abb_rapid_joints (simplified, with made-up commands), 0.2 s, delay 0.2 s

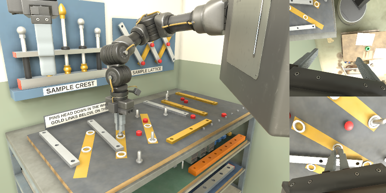R joints 85 41 -112 107 -67 -11 95, 462 -294 62, 0 0 -100, -87 50 0, 10. L joints 139 9 -130 107 -47 38 -142, 483 108 377, 0 0 -100, -54 84 0, 110. Torso joints 873. Camera 265 456 433, 13 -95 -30, -99 -14 1
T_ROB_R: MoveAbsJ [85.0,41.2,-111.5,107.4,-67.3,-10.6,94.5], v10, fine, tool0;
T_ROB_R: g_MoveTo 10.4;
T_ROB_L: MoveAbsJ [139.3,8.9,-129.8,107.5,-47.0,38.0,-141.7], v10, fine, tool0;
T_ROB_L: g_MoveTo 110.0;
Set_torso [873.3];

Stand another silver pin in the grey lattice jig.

T_ROB_R: MoveAbsJ [83.6,40.9,-111.7,106.2,-66.3,-11.6,93.6], v30, fine, tool0;
T_ROB_R: g_MoveTo 0.0;
T_ROB_L: MoveAbsJ [139.2,8.8,-129.8,107.4,-47.0,38.0,-141.7], v10, fine, tool0;
